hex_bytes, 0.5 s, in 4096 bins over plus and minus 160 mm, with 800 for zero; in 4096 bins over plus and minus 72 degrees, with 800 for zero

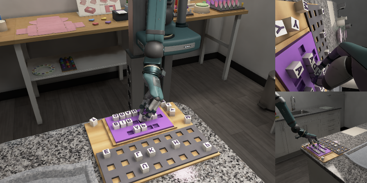R 20 515 654, -48 83 -29, 43 -7 -90, 6, tips 15 32 124, 15 63 126, 6 43 68. Base. Camera 561, 0 54 84, 100 0 0

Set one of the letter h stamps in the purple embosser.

7D882886C8DA8D47D9FFF800800800800800800800800800800800800
